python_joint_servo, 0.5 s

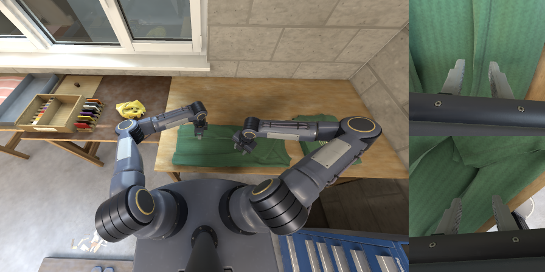R joints 53 67 58 125 -96 70 -65, 353 -209 847, 0 0 -100, -72 -69 0, 42. L joints 22 101 71 87 -107 90 155, 478 5 810, 0 0 -100, 100 -7 0, 33. Torso joints 587. Base. Head -2 61. Camera 39 -4 1583, 48 -2 -88, -4 -100 0
right.servo_j([0.930, 1.163, 1.016, 2.190, -1.677, 1.219, -1.135])
right.gripper.move(0.042)
left.servo_j([0.387, 1.755, 1.237, 1.518, -1.872, 1.562, 2.714])
left.gripper.move(0.033)
torso.move(0.587)
base.move(0.000, 0.000, 0.000)
head.move(-0.042, 1.064)

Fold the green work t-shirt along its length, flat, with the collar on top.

left.servo_j([0.388, 1.783, 1.198, 1.476, -1.897, 1.512, 2.694])
head.move(-0.044, 1.063)
